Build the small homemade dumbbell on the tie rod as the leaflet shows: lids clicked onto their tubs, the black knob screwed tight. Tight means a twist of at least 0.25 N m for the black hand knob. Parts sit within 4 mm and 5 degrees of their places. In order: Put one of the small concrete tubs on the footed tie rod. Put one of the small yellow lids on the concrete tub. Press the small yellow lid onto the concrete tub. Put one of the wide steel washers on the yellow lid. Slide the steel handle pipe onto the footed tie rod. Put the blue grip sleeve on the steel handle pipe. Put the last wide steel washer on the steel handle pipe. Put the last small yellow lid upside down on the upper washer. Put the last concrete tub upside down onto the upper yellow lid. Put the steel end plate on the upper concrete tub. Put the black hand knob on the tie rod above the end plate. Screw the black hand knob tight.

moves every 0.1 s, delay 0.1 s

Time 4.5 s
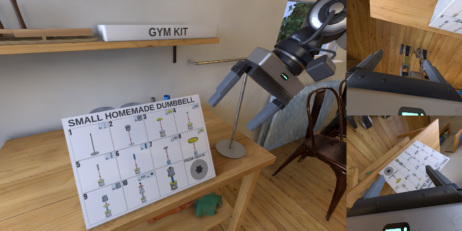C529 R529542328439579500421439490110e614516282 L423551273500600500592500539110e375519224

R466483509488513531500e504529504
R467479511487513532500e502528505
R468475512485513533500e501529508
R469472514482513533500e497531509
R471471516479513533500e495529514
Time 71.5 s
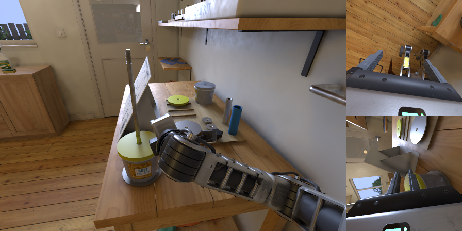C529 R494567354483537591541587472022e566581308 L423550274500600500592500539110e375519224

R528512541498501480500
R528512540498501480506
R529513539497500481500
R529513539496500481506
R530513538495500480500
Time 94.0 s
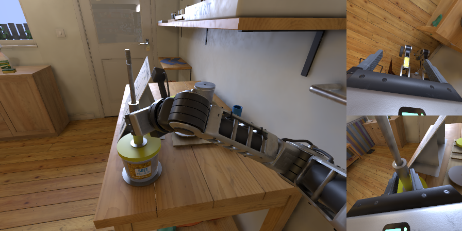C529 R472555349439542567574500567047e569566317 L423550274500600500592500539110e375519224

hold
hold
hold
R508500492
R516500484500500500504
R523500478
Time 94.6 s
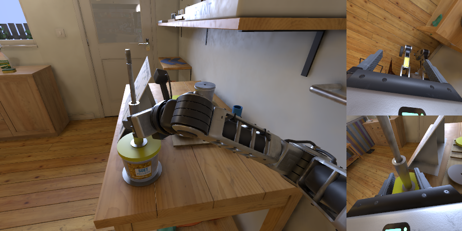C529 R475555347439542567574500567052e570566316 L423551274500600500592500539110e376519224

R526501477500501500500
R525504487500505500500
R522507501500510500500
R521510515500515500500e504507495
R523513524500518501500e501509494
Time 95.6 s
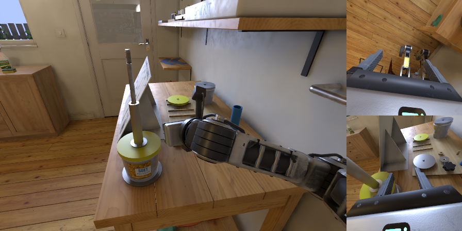C529 R503564355477541588597501525056e582569309 L423550274500600500592500539110e375519224

R535510525500520499500
R535509526499520499500
R535508526499520500500
R535507526499520500500
R535507526499520499500
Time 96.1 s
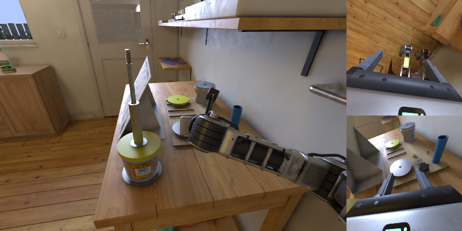C529 R522569369511542590599501488056e583569308 L423550274500600500592500539110e375519224

R535507525499520499500
R535508524499519500500
R536510523500519500500
R538512522500518500500
R537514518500516500500
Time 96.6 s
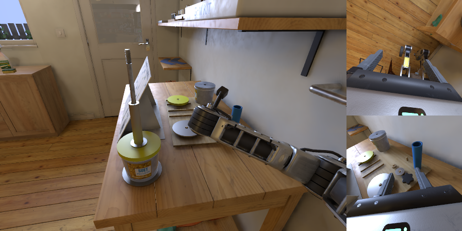C529 R542573382543543579588500453056e582569310 L423550274500600500592500539110e375519224

R534515514501513500500
R526513508501509500500
R517509504501505500500
R508504502500502500500
hold
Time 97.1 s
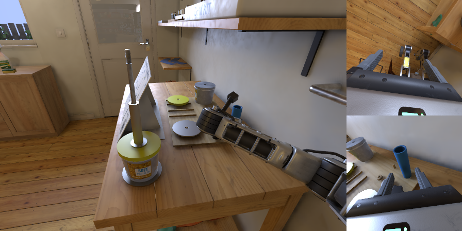C529 R556580387556542571578500438056e583569308 L423550274500600500592500539110e375519224

hold
hold
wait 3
R506502508
R513505517
R518506523
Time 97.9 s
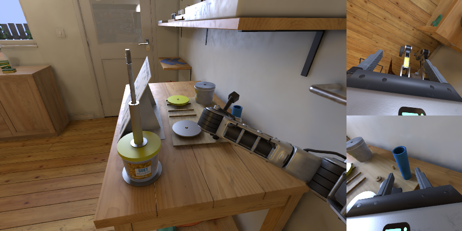C529 R558580390557543571578500438056e584569308 L423550274500600500592500539110e375519224

R519505525
R516503521
R511501514
R506500507
hold
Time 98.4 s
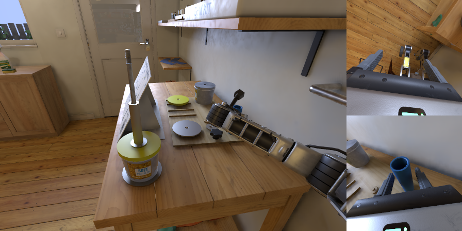C529 R566582400557543571578500437056e584568309 L423550274500600500592500539110e375519224

hold
R499500500500500500460
R500500500500500500460
R500500500500500500460
R500500500500500500465
hold
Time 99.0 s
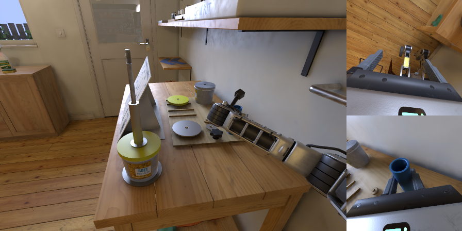C529 R566582400557543571578500438035e584567309 L423550274500600500592500539110e375519224

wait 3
R500489500
R499476500
R496466500
R490464500501499500500
R474468500501496501500
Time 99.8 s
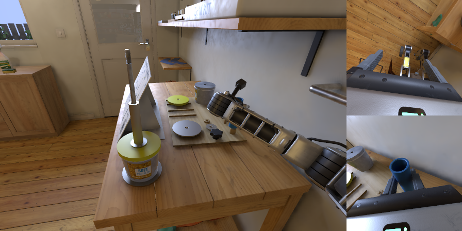C529 R565572400556542571578500438035e584565311 L423550274500600500592500539110e375519224

R460473500501494502500
R449475501501493502500
R445474501501492503500
R443473501500492503500
R443473500500492503500
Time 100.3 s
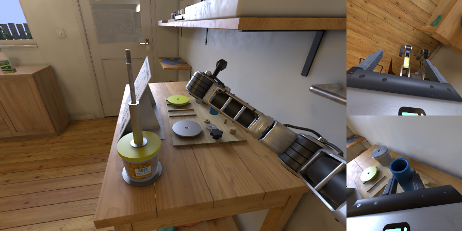C529 R541557401545543578585505448035e571561318 L423550274500600500592500539110e375519224

R443473500501491503500
R445472499501491503500
R448468496501490503500
R452464492502489502500
R461460487503488502500
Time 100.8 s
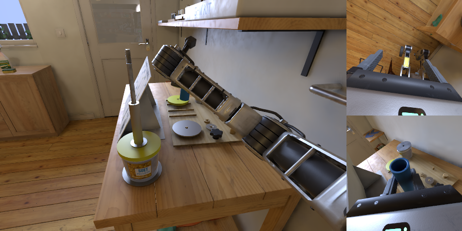C529 R511541400530545584592510463035e552554324 L423550274500600500592500539110e376519224

R470457483504486502500
R481454479505486503500
R489453476505486503500
R495453474505486502500
R498453473506486502500e505489501
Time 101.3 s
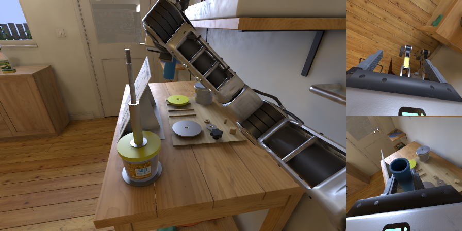C529 R499517389505538592598516488035e548545326 L423550274500600500592500539110e375519224

R500453472506486503500e504488501
R499454472505486503500
R496458472504485502500
R491464471503484500500
R483477473501483497500
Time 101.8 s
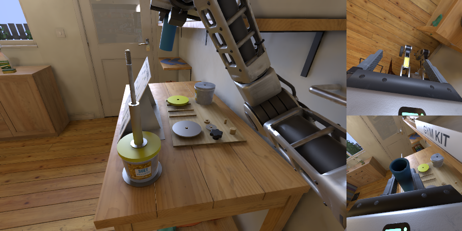C529 R497493373478529593597519517035e550537327 L423551274500600500592500539110e375519224

R477489476499483495500
R474497478498484494500
R474500479498485493500e492490499
R473501479499485493500e500486499
R473500479499484493500e505484499
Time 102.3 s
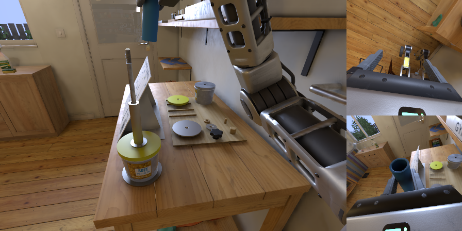C529 R484488361455535582589510544035e546530326 L423550274500600500592500539110e375518224

R475500480499484493500e500487499
R476501481499485493500e498490499
R480501484500488494500e499491499
R488500489500492496500e501493499
R494500495e500495499
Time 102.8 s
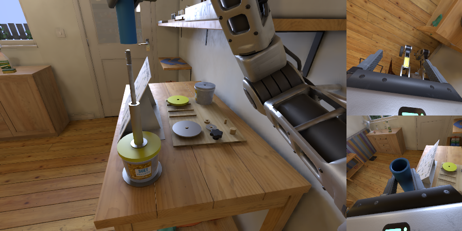C529 R472489351440542569575500566035e546524326 L423551274500600500592500539110e375519224

hold
hold
hold
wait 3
R501508500499499500500
R501516500
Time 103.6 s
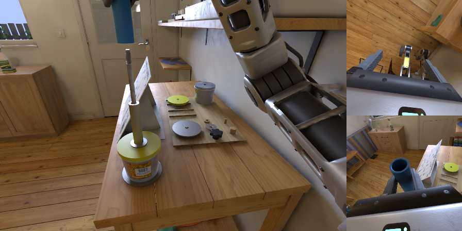C529 R471489350439542567574500567035e546523326 L423551274500600500592500539110e375519224

R500522500
R500527500
R500537500
R500546501
R500549501
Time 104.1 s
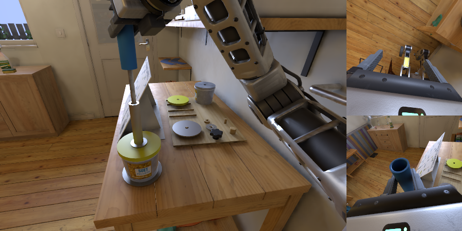C529 R471505350439543567574500568035e551533327 L423551274500600500592500539110e375519224

R500546500
R500535500e510526496
R500524500
R500517500
R500516500
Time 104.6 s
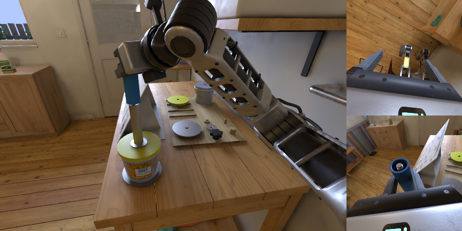C529 R471524350439543566574500568035e558548325 L423551274500600500592500539110e375519224

R500523500
R500532500
R500541500
R500545500
R500543500
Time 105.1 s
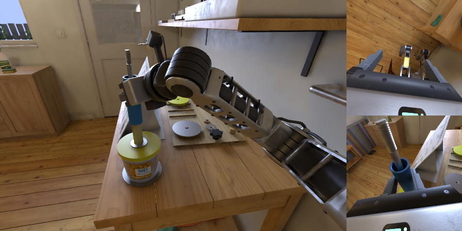C529 R471541350439543566574500568035e563557322 L423551274500600500592500539110e375519224

R500537500e510523488
R500526500e506517491
R500517500500500500517
R500508500
hold
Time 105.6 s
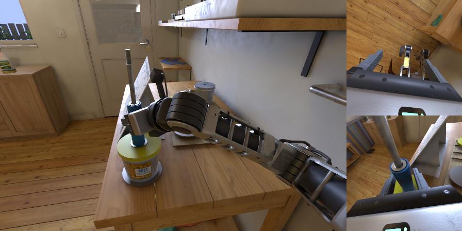C529 R471556350439543566574500568052e568567317 L423551274500600500592500539110e375519224

R500500500
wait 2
R508500492
R516500483500500500504
R524500476
R528501474500501500500
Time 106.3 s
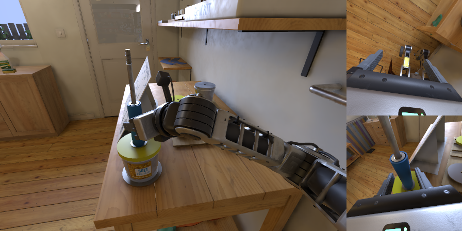C529 R476556346439543566574500568056e572567315 L423551274500600500592500539110e375519224

R527504485499504500500
R524507501498508501500
R521511520496512501500
R521515534496515502500
R522517541495517502500
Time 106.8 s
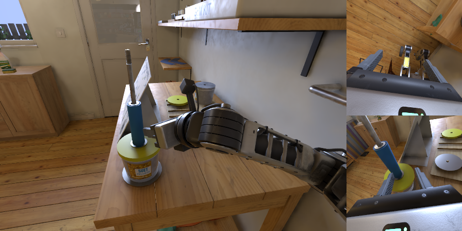C529 R489559346448544573582504557056e582566311 L423551274500600500592500539110e375519224

R523517542495518502500
R524517541496519503500e498508497
R526518539496519503500e497510496
R528518536496519502500e497506498
R530517533496520502500
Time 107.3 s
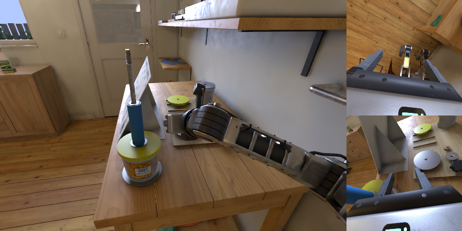C529 R503569368472549583596512525056e583570308 L423550274500600500592500539110e375519224

R532517530496520502500
R534517528495520502500
R536517524495520502500
R538517522495519501500
R539518523495515499500
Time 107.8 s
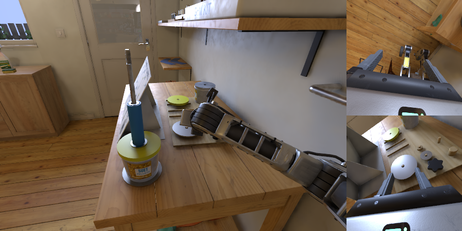C529 R521578383501556583598517488056e582571308 L423551274500600500592500539110e375519224

R539518526494511496500
R534517527493504493500
R527516526493498492500
R519512521494495493500
R511507514496495495500
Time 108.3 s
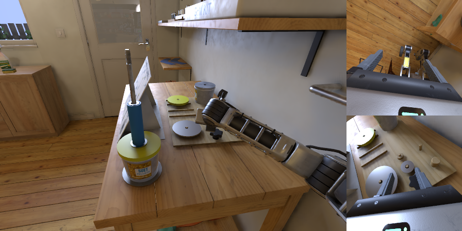C529 R539588396516564575597504476056e584568309 L423551274500600500592500539110e375519224

R505503506498497497500
hold
hold
hold
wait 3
R501505505
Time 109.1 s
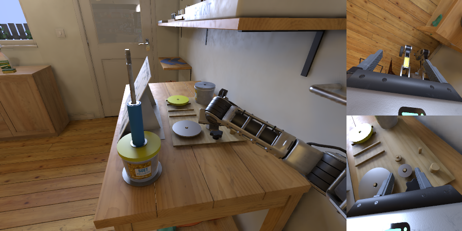C529 R541589399515566574598500480056e584567310 L423551274500600500592500539110e375519224

R502510511
R502514514
R503515514
R502513511
R501510507
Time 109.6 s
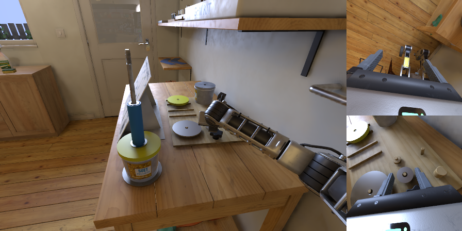C529 R542595405515566574598500480056e581568310 L423551274500600500592500539110e375519224

R500505503
R501502501
hold
R500500500500500500460
R500500500500500500460
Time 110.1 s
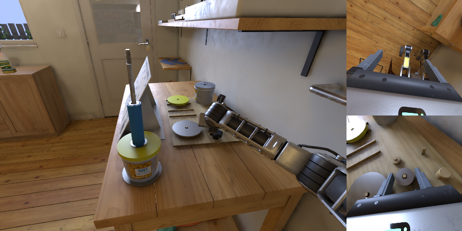C529 R542597406515566574598500480054e580569311 L423551274500600500592500539110e375519224

R500500500500500500460
R500500500500500500490
R500500500500500500490
R500500500500500500490
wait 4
R500488500
R498476499
R493468495501498501500
R485466491503497502500
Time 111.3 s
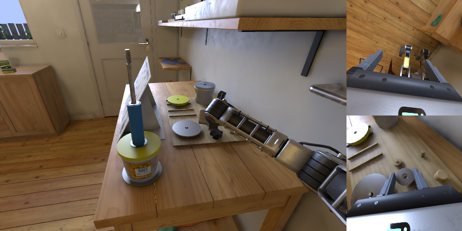C529 R542592406515566574598500480047e580567311 L423551274500600500592500539110e375519224

R476464485504495503500
R468463480505493505500
R464463477505492506500
R463463477505492506500e493499504
R463462477504491506500e490499505
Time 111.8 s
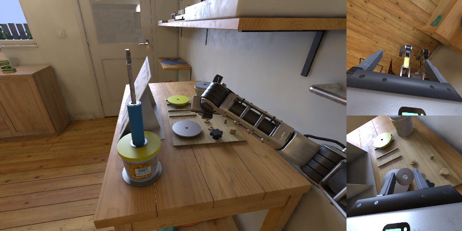C529 R528573397503560580599508491047e581564313 L423551274500600500592500539110e375519224

R463462476504491506500
R463462476504491506500
R463461477503490506500
R464459477502489504500
R465457477502489502500
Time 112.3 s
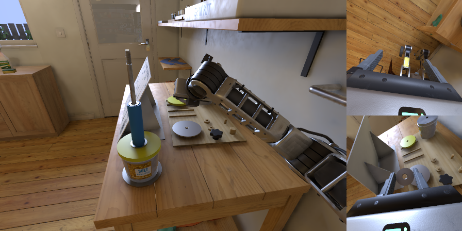C529 R508552385482554583598519508047e574562317 L423551274500600500592500539110e375519224

R466455477502488500500
R466454477502488499500
R468453478502487497500
R469452479503486496500
R470451479503486495500e469469508
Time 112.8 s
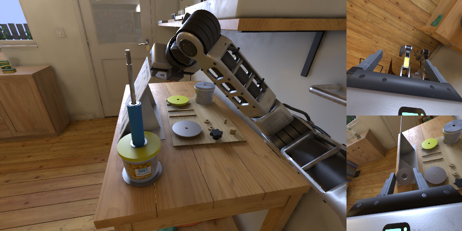C529 R490528372465551578594518531047e561550324 L423551274500600500592500539110e375519224

R471453478502486494500e467466505
R474461474500486493500e475465503 Le500501500
R479472470499485492500e488462500
R486487470497485491500e499468498
R493496471495487490500e503476498
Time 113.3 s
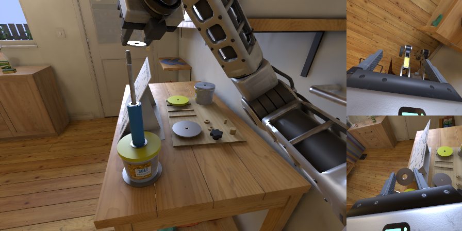C529 R475506359452555568583506555047e548531326 L423551274500600500592500539110e375519224

R497502477495490492500e502483498
R497502485496493495500e502490499
R499503493498497497500e501495499
hold
R501500500500500500500
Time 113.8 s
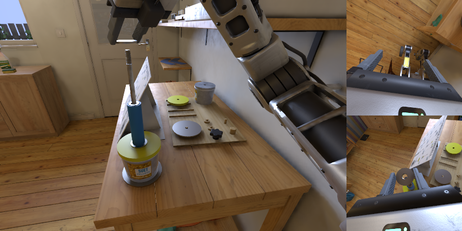C529 R473506348449566556574500567047e549523326 L423551274500600500592500539110e375519224

hold
hold
hold
hold
R500505501499500499500
R500510501498500498500e504500500
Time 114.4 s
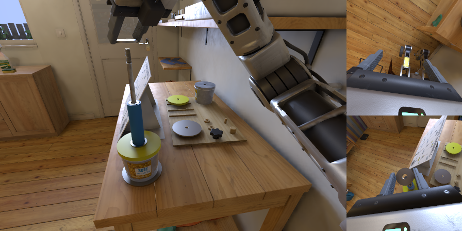C529 R473505348449566555574500567047e549522326 L423550274500600500592500539110e375519224

R500512501e508499500
R500510500e508500500
R500512500
R499517500
R500525500
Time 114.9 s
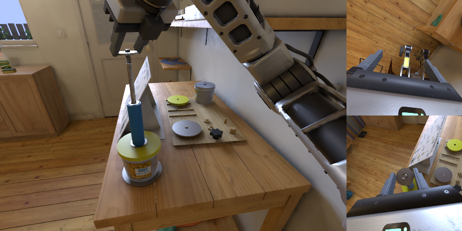C529 R473512349450568554574500567047e552524326 L423550274500600500592500539110e375519224

R500535500
R500543501
R500545500
R500539500
R499531500
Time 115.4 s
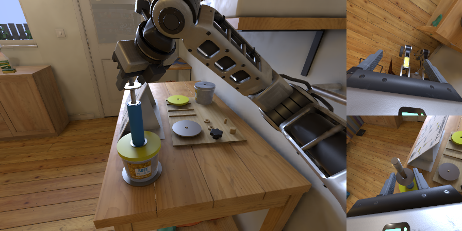C529 R473533349450568554574500568047e558536326 L423550274500600500592500539110e375519224

R499521500
R500514500500500500513
R500507501
hold
hold
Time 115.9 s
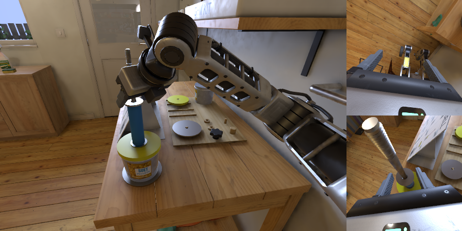C529 R473541349450567554574500567060e561542325 L423550274500600500592500539110e375519224

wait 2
R504504495500504504500
R509509489499508508500
R515515483499513512500
R519519480499517516500
R521520482497519519500
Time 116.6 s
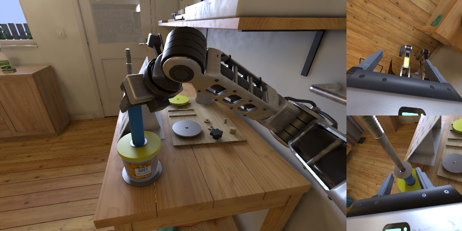C529 R477545345450562560580509559060e566547324 L423550274500600500592500539110e375519224

R523517491495521521500
R526514506491524522500
R528512519488526523500
R527511528488526523500
R526511534490525522500
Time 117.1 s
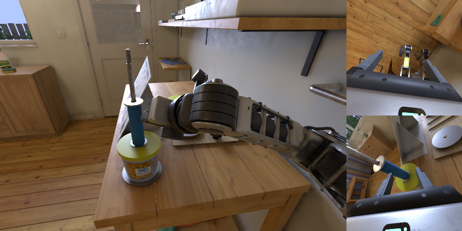C529 R490553343455551573586548519060e577558317 L423550274500600500592500539110e375519224

R524511539491524521500
R522512542493522520507
R519513546495519517500e503514491
R516513550496517514500
R512513552498515512500
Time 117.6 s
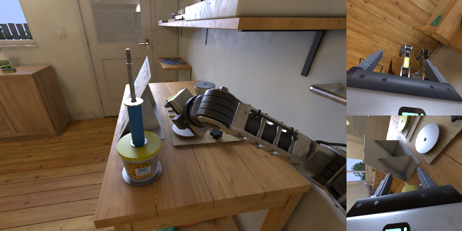C529 R502560365469549582560576477067e583565311 L423550274500600500592500539110e375519224

R510512554499513511500
R510513554499513510500
R509512555500512510505
R508512555500512510500
R509512554500512510500
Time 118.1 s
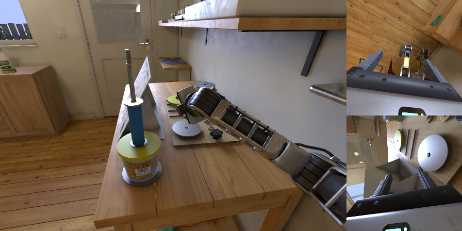C529 R509567394481546587535586462072e576570312 L423550274500600500592500539110e375519224

R509512554501512509500
R508512554501512509500
R507511549501510509500
R506509542501509508500
R504506531501507506500
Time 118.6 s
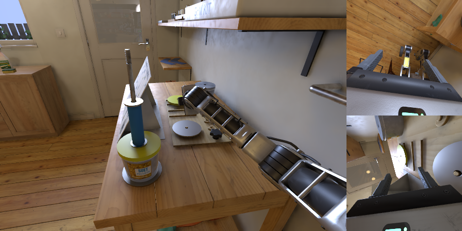C529 R514574423492544590511590457072e560568318 L423550274500600500592500539110e375519224

R501503520501504504500
R500500509
hold
hold
hold
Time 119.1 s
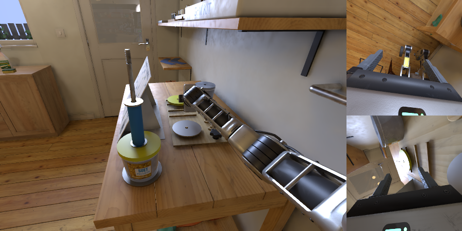C529 R516576432496542590502591458072e552565320 L423550274500600500592500539110e375519224

hold
R503499500 B501500501
R504499499500501500500 L499500499 B502500503
R505500498 L499500498500499500500 B503500506
R506500496 L498500497 B504500509
R510500495500501500500 L498500497500499500500 B505500511
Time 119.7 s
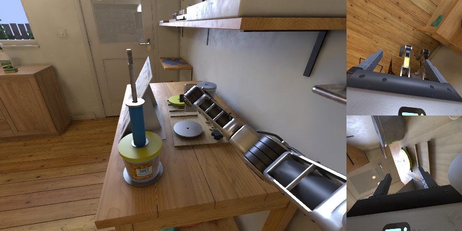C529 R517576432497542591501591458072e554565320 L422550273500600500592500540110e375519223

R513501494500502500500 L498500497 B505500512
R517501494500502500500 L499500498500499500500 B506500513
R520500492500502500500 L499500498 B507500515
R522500492500503500500 L499500498 B507500516
R523501491500503500500 L498500498500499500500 B507500517
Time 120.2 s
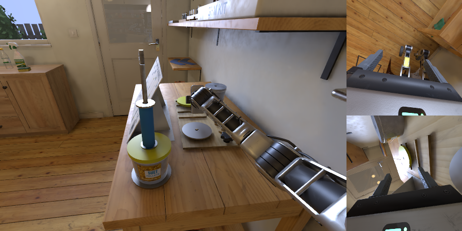C529 R525576428499542591500591458072e561568318 L422550272500600501591500541110e375519222

R525500491500503500500 B508500517
R526500491500503500500 B508500517
R525501490500503500500 B507500516
R525500489500503500500 B507500516
R525499490500503500500 B507500515
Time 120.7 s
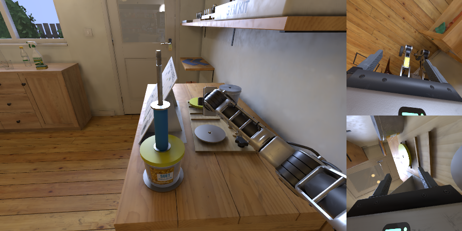C529 R538576423505542591498591458072e572570313 L421550271500600501591500542110e375519221

R523500492500503500500 L500500501 B506501513
R522500492500503500500 L501500502500501500500 B505501511
R520500492500503500500 L502500502 B504500509
R517500494 L502500503500501500500 B503499507
R514501496499502500500 L503500503 B502500505
